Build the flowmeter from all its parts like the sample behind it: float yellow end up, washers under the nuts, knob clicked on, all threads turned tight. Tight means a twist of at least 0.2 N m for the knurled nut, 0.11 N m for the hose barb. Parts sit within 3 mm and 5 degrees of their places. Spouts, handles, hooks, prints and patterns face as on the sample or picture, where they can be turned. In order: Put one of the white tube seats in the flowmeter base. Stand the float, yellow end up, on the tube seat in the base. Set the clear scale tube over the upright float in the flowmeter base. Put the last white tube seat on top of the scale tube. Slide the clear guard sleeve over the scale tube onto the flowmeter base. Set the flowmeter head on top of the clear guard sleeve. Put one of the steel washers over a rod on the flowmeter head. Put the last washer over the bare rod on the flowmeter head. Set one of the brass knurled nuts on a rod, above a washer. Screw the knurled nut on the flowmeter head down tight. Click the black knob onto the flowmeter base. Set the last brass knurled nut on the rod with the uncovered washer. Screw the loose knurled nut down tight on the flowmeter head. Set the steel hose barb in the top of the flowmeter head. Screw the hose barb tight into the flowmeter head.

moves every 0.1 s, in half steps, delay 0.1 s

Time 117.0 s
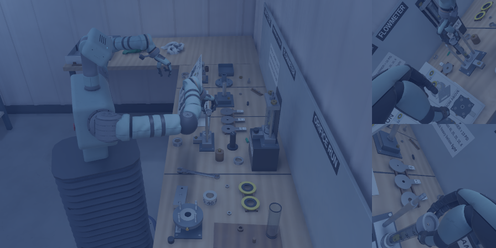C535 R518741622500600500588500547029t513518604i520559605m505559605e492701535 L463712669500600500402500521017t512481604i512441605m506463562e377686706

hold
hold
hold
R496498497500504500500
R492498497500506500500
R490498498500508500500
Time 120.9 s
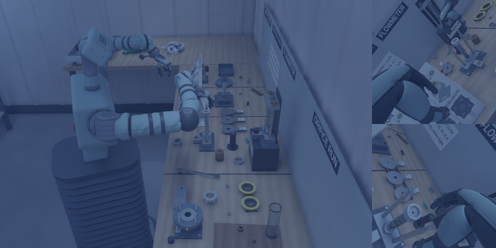C535 R511731612501600501594499533060t513503605i520575605m505576605e494693529 L463712669500600500402500521017t512481604i512441605m506463562e377686706

R537500399500514502500
R543504398500512502500
R542504397498512500500
R542504397498512500500
R541504399500512500500
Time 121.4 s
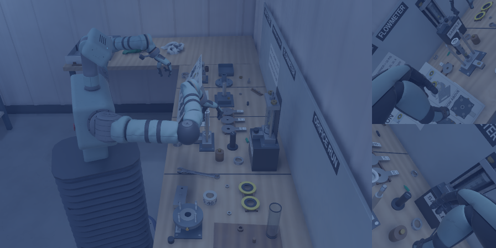C535 R521730585501600500598499521060t513503605i520575605m505576605e493692505 L463712668500600500402500521017t512481604i512441605m506463562e377686706

R541504399500512500500
R541504399498512500500
R541506399498514500500
R543506398500514500500
R543504400500512500500
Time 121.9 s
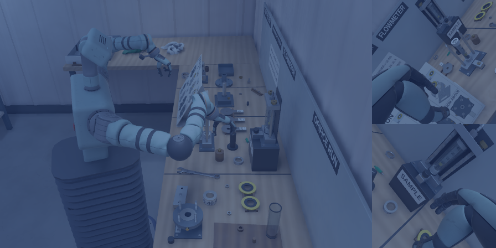C535 R533732558500600500600500510060t513503605i520575605m505576605e486692484 L463712668500600500402500521017t512481604i512441605m506463562e377686706

R541504399500512500500
R541504399500512500500
R541504399498512500500
R541504399498512498500
R541504401500512498500
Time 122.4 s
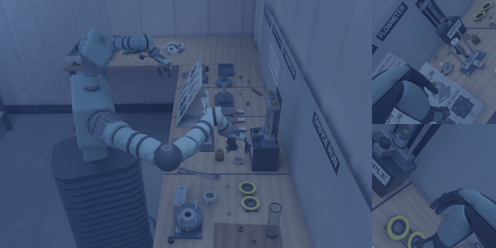C535 R545734530500600500600500498060t513503605i520575605m505576605e477691470 L463712668500600500402500521017t512481604i512441605m506463562e377686706

R541504399500514500500
R541504399498514500500
R541504401498512498500
R541504401500512498500
R541502401500512500500
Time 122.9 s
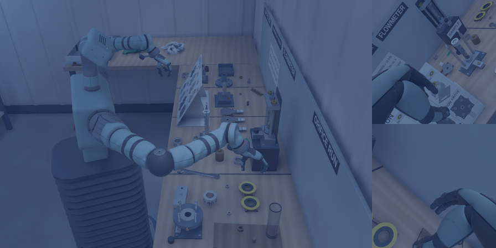C535 R558736502500600500599500486060t513503605i520575605m505576605e471691464 L463712668500600500402500521017t512481604i512441605m506463562e377686706

R541504401498512500500
R541504403498512498500
R538506409498512498500
R531510426500510498500
R523514447500510500500
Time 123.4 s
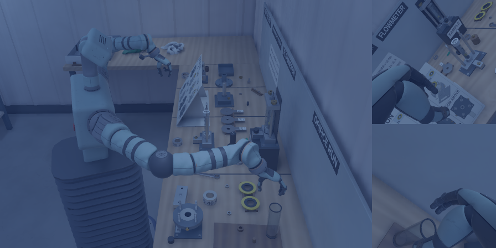C535 R569738475500600500597500475060t513503605i520575605m505576605e473694466 L463712668500600500402500521017t512481604i512441605m506463562e377686706

R511518471498508500500
R504518490
R500510500
hold
R496498501
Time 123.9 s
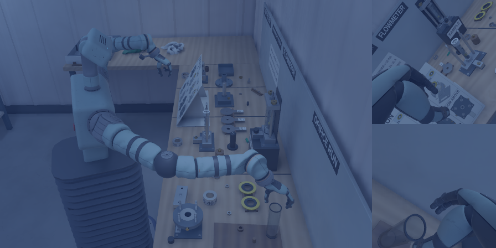C535 R573743467500600500595500470060t513503605i520575605m505576605e476697470 L463712668500600500402500521017t512481604i512441605m506463562e377686706

hold
hold
R497502504
R497510506
R496522510
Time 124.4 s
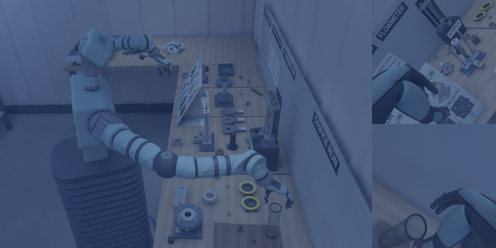C535 R573744467500600500595500470060t513503605i520575605m505576605e476698470 L463712668500600500402500521017t512481604i512441605m506463562e377686706

R496530510e501508504
R497532508
R497528504
R496520499
R496510499
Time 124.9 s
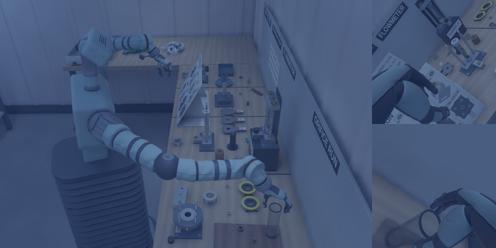C535 R573752469500600500596500470060t513503605i520575605m505576605e477700470 L463712668500600500402500521017t512481604i512441605m506463562e377686706

R498502500
hold
hold
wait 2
R495496503
hold
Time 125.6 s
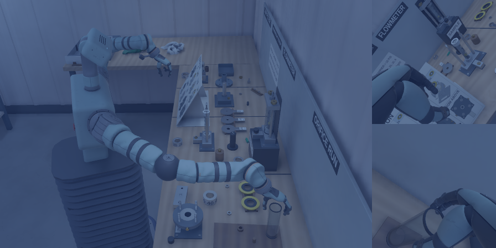C535 R573754469500600500596500470060t513503605i520575605m505576605e477701471 L463712668500600500402500521017t512481604i512441605m506463562e377686706

R496496501
hold
R498496502
hold
Rt500505500i500494500m500495500
hold
Rt500505500m500495500
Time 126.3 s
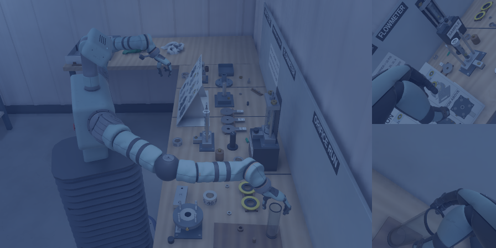C535 R572754470500600500596500470058t513504605i520574605m505575605e476701470 L463712668500600500402500521017t512481604i512441605m506463562e377686706

Rt500504500i500495500m500495500
Rt500504500i500495500m500495500
Rt500504500i500495500m500495500
Rt500504500i500495500m500495500
Rt500504500i500495500m500495500
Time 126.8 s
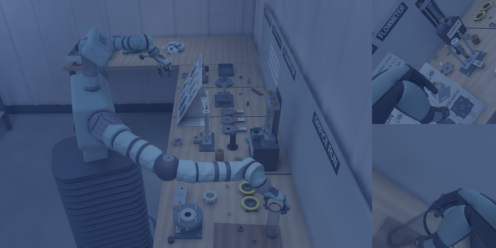C535 R572754470500600500596500470043t513511605i520566605m505567605e476701470 L463712668500600500402500521017t512481604i512441605m506463562e377686706

Rt500499500i500495500m500501500
Rt500503500i499499500m500499500
Rt500508499i499498499m500497499
Rt501513498i499497499m500494498
R496492499t501510499m500496499
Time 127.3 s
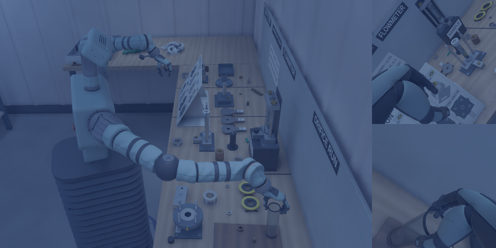C535 R572754470500600500596500470041t513511605i520563605m505565605e476701470 L463712668500600500402500521017t512481604i512441605m506463562e377686706

R496480499t501510499i500495500m500495499
R498464502m500494499
R497448508500496500500t500510499
R490440521500488500500t500511499i499494499
R485440544500484500500
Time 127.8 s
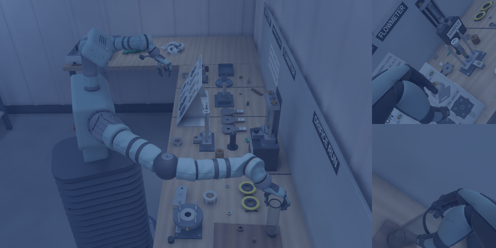C535 R572748470500600500596500471039t513512604i521563606m505565605e476698469 L463712668500600500402500521017t512481604i512441605m506463562e377686706

R479446565500482500500
R474450583500480500500
R473452591500480500500
R472452595502478500500
R472452595502478500500
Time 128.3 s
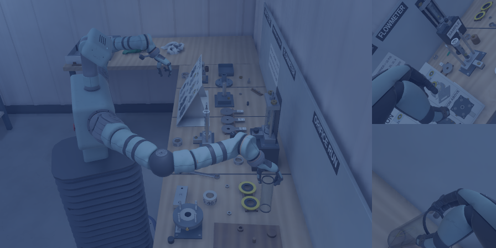C535 R567734488501600499599499488039t513512605i520563605m505565605e473692466 L463712668500600500402500521017t512481604i512441605m506463562e377686706

R472452595502478500500
R472452595502478502500e517484519
R472452593500478502500e520484524
R472452593500478500500e520486526
R472450593502478500500
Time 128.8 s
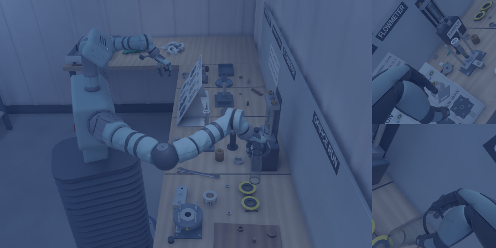C535 R560722514500600499600500509039t513512605i520563605m505565605e476688469 L463712668500600500402500521017t512481604i512441605m506463562e377686706

R470452592502480500500
R470454592500480500500
R472452593500478500500
R474454593502478500500
R473456587502480500500
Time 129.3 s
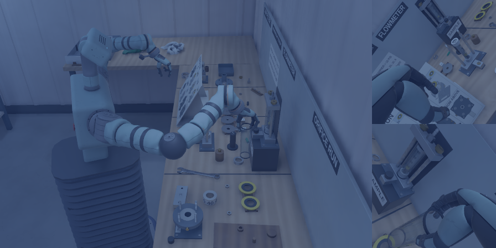C535 R552709540501600499596500529039t513512605i520563605m505565605e483684479 L463712668500600500402500521017t512481604i512441605m506463562e377686706

R475460575500482500500
R480468558500486500500
R486478536500490500500
R493486519
hold
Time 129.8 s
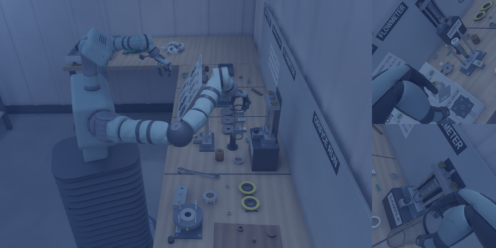C535 R547700559500600499590500543039t513512605i520563605m505565605e488680490 L463712668500600500402500521017t512481604i512441605m506463562e377686706

R498498498502500500500
hold
hold
hold
hold
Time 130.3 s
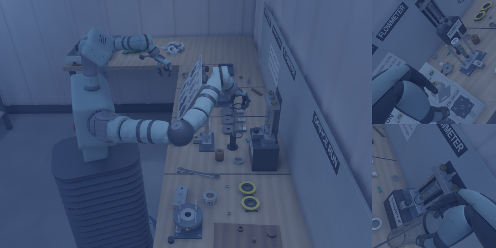C535 R547700560500600500590500544039t513512605i520563605m505565605e488680490 L463712668500600500402500521017t512481604i512441605m506463562e377686706

hold
hold
B500502499
B499509495
B498519490
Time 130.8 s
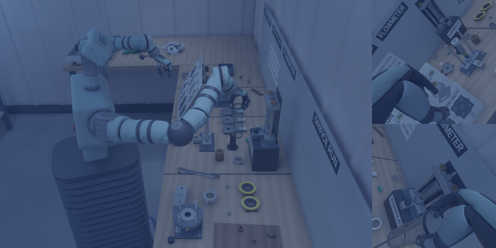C535 R547700560500600500590500544039t513512605i520563605m505565605e488680490 L463712668500600500402500521017t512481604i512441605m506463562e377686707

B498529485
B497538480
B497547475
R495496505 B497554471
B496559468
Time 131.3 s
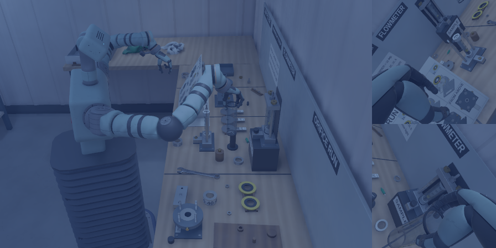C535 R540700566500600500593500538039t513512605i520563605m505565605e476680501 L463712679500600500404500527017t512481604i512441605m506463562e379686723

B496562466
B496565465
R498496500 B496566465
B496565466
B496562467
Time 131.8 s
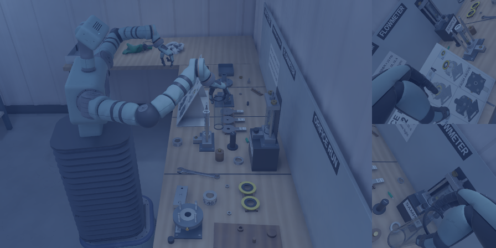C535 R526700579500600500597500525039t513512605i520563605m505565605e455680522 L465712702500600500408500540017t512481604i512441605m506463562e388686756

B497557469
B497551473
B497544477
B497535481
B498526486
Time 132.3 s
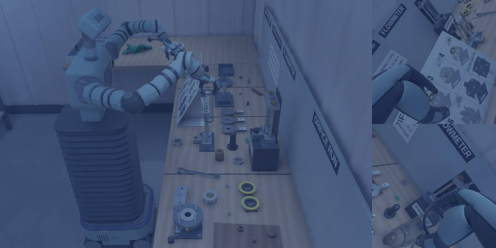C535 R517700593500600499599500514039t513512605i520563605m505565605e439680544 L470712722500600500413500550017t512481604i512441605m506463562e399686784

B499516492
hold
hold
hold
hold
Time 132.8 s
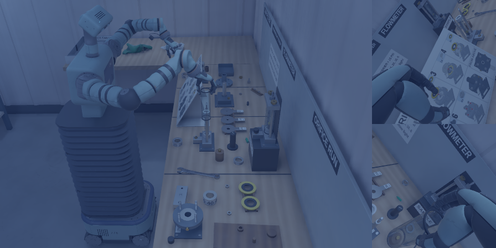C535 R514700596500600500599500512039t513512605i520563605m505565605e435680549 L471712726500600500415500552017t512481604i512441605m506463562e403686790

hold
hold
hold
hold
hold
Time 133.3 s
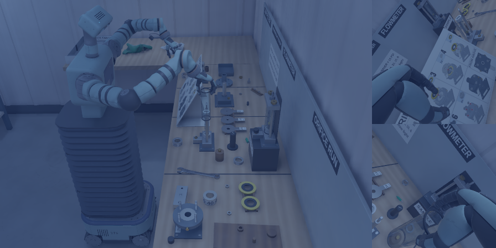C535 R514700596500600500599500512039t513512605i520563605m505565605e436680550 L471712726500600500415500552017t512481604i512441605m506463562e402686790

hold
R497494507
R497490519500498500500
R498484537500494500500
R501480553500492500500
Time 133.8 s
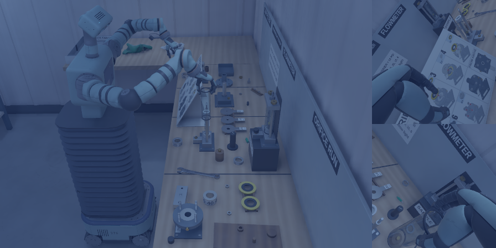C535 R514699598500600500599500512039t513512605i520563605m505565605e436680551 L471712726500600500415500552017t512481604i512441605m506463562e402686790

R501476567500490500500
R501476577500488500500
R500488571502488498500
R500506557502488498500
R498526537500488500500
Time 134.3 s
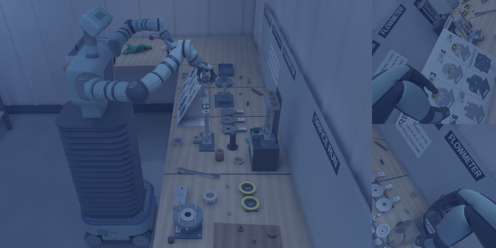C535 R515695616500600500598500522039t513512605i520563605m505565605e443677561 L471712726500600500415500552017t512481604i512441605m506463562e402686790

R497540519500490500500
R497536509502492500500
R498522500
hold
R496498499
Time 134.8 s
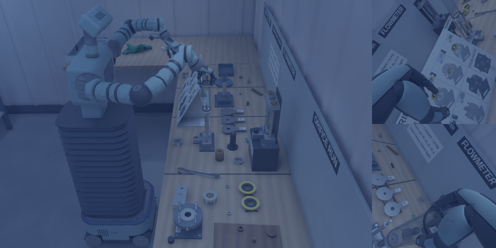C535 R516704622500600500596500530039t513512605i520563605m505565605e445682562 L471712726500600500415500552017t512481604i512441605m506463562e402686790

hold
hold
R500504500498500502500
R502512502
R500518500
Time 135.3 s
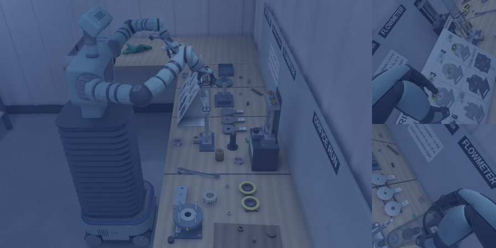C535 R516705622499600500596501530039t513512605i520563605m505565605e445683563 L471712726500600500415500552017t512481604i512441605m506463562e402686790

R498522498
R496522499500500500500
R496524499
R498534498
R500546498
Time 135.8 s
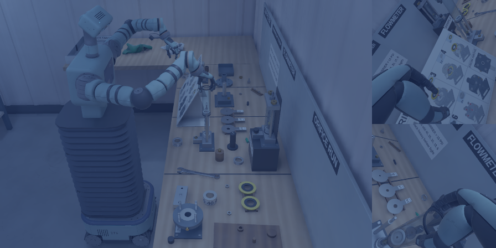C535 R516711622499600499595501530039t513512605i520563605m505565605e445686562 L471712726500600500415500552017t512481604i512441605m506463562e402686790

R500560498
R498568498
R498566498
R498558498
R498548498
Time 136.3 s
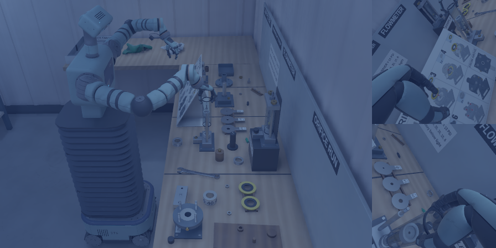C535 R516728622499600499595501530039t513512605i520563605m505565605e445696561 L471712726500600500415500552017t512481604i512441605m506463562e402686790

R498538498
R498536498
R498536498
R498528498t501512498i500495499m499495499
R496522499
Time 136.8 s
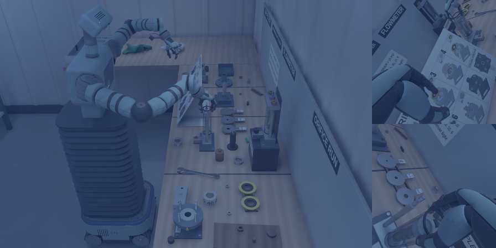C535 R516741622499600499595501530039t513512605i520563605m505565605e444703561 L471712726500600500415500552017t512481604i512441605m506463562e402686790

R498510498
hold
hold
R496502501
R496506501
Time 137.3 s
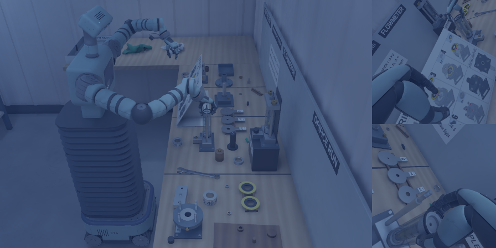C535 R516744622499600499595501530039t513513604i521563605m505565605e444704561 L471712726500600500415500552017t512481604i512441605m506463562e402686790

R498506498
R498506498
R498506498
R498504500
R498502500
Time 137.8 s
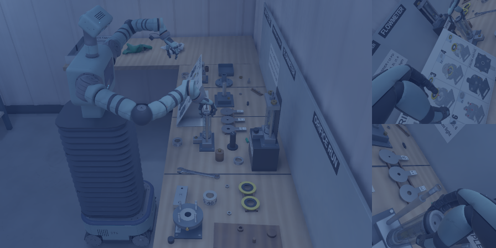C535 R516747622499600499595501530039t513513604i521563605m505565605e443706561 L471712726500600500415500552017t512481604i512441605m506463562e402686790

hold
hold
R498500498
Rt501509499i499496499m500496499
R498498498t500503500i500499500m500499500
Rt500499500i500501500m500501500
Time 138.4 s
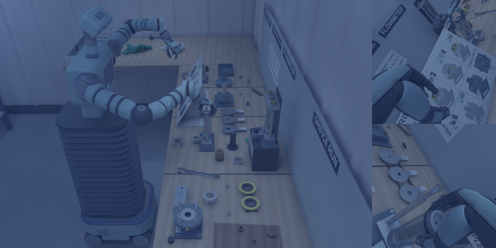C535 R516747623499600499595501530039t513512604i521563605m505565605e443706561 L471712726500600500415500552017t512481604i512441605m506463562e402686790

R498496498t500499500i500501500m500502500
Rt500498500i500502500m500502500
Rt500498500i500503500m500503500
R498494498t500495500i500507500m500505500
R498486498t500490500i500512500m500510500
R498474498i500512500m501510500
R498458498i499508500
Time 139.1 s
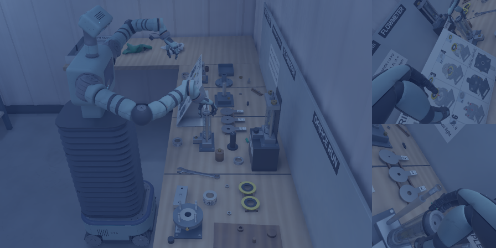C535 R516746622499600499595501530053t513506604i521571605m505572605e444706561 L471712726500600500415500552017t512481604i512441605m506463562e402686790

R497448494498502500500
R493456481500504500500
R486476464500506500500
R480498441500508500500
R475516423500510500500
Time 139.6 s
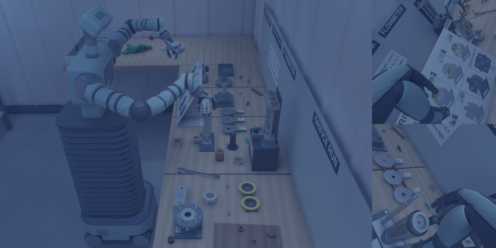C535 R515736619499600499596501527066t513500604i520579605m505579605e442700558 L471712726500600500415500552017t512481604i512441605m506463562e402686790

R470526410500510500500
R469528404500510500500
R469528402500510500500
R467530402500510500500
R467530404500510500500
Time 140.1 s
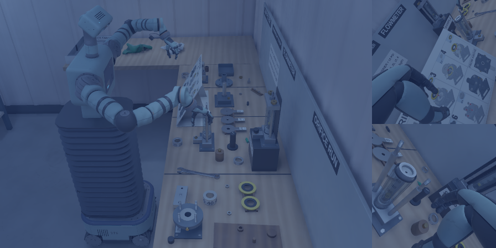C535 R508743594499600499598501518066t513500604i520579605m505579605e428701542 L471712726500600500415500552017t512481604i512441605m506463562e402686790

R469528404500510500500
R469530402500510500500
R469530402500512500500
R469528404498512500500
R468528406498510500500
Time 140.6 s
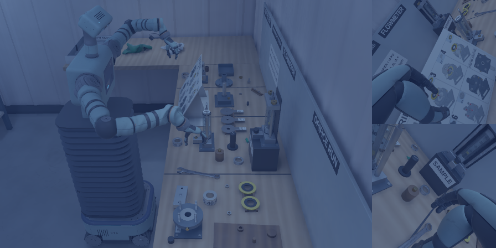C535 R499753567500600500600500508066t513500604i520579605m505579605e411700531 L471712726500600500415500552017t512481604i512441605m506463562e402686790

R467528404500510500500
R469528402500510500500
R469528404500510500500
R470530406500512500500
R468530406498512500500
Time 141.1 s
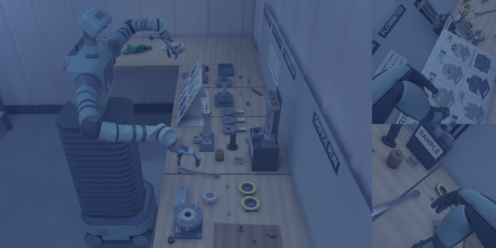C535 R491761540499600500600501498066t513500604i520579605m505579605e399697526 L471712726500600500415500552017t512481604i512441605m506463562e402686790

R470528408498510498500
R475528425500508498500
R480530445500508500500
R489528469498506500500
R494522491498504500500
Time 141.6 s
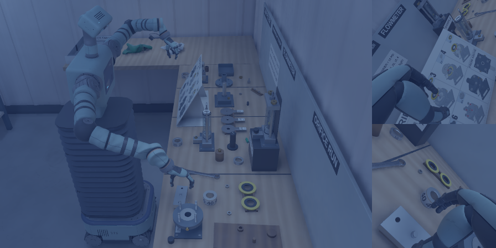C535 R484770518500600500599500489066t513500604i520579605m505579605e394698525 L471712726500600500415500552017t512481604i512441605m506463562e402686790

R498510498
R498500500
hold
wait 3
R498496502
R501496504
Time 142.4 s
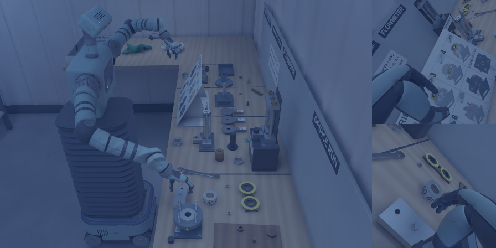C535 R484774517500600499599500487066t513500604i520579605m505579605e394700525 L471712726500600500415500552017t512481604i512441605m506463562e402686790

hold
hold
hold
R494502503
R493510507
R493520509
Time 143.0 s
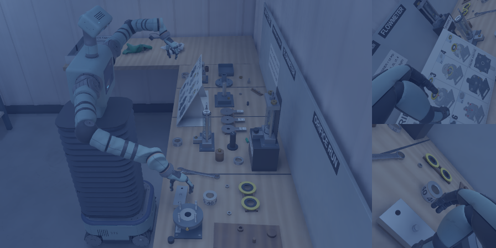C535 R484774517500600499599500487066t513500604i520579605m505579605e394700525 L471712726500600500415500552017t512481604i512441605m506463562e402686790

R493528509502500498500
R495530505
R496528501
R498520500
R498510500e509504503
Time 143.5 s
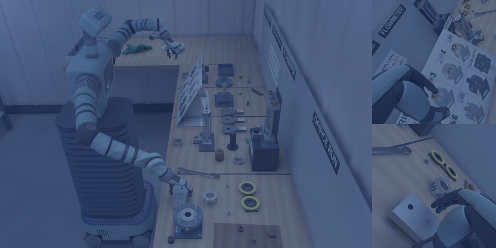C535 R483782519500600500599500488066t513500604i520579605m505579605e395704525 L471712726500600500415500552017t512481604i512441605m506463562e402686790

R498502502
hold
hold
hold
Rt500505500i500495500m500495500
hold
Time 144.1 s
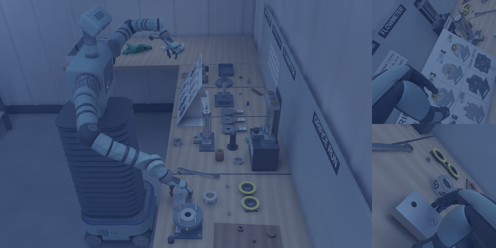C535 R483784519500600500599500488066t513500604i520579605m505579605e395705526 L471712726500600500415500552017t512481604i512441605m506463562e402686790

Rt500505500i500495500m500495500
Rt500505500i500495500m500495500
Rt500505500i500495500m500495500
Rt500505500i500495500m500495500
Rt500505500i500495500m500495500
